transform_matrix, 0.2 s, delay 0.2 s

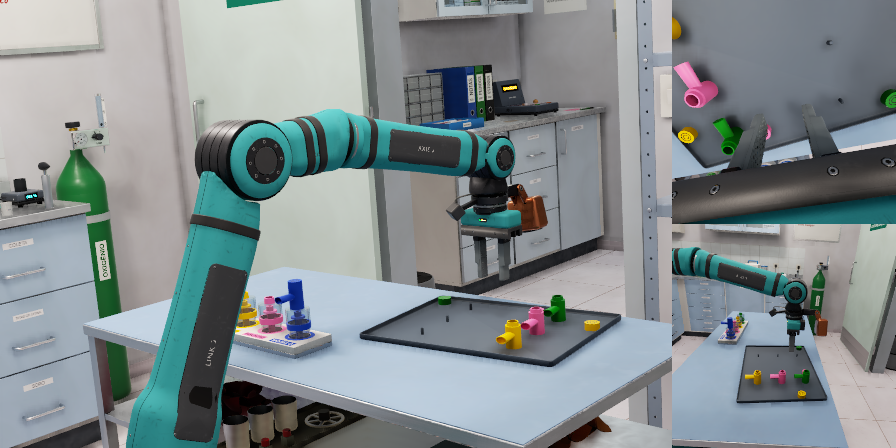R 818 -137 100, 0 0 -100, 9 100 0, 40. Camera -708 -1081 530, 74 65 -17, 65 -76 -8
matrix: -0.996 0.089 -0.002 0.818 0.089 0.996 0.004 -0.137 0.002 0.004 -1.000 0.100; gripper: 0.040

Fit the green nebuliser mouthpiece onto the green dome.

matrix: -0.996 0.088 0.000 0.863 0.088 0.996 -0.002 -0.235 -0.001 -0.002 -1.000 0.086
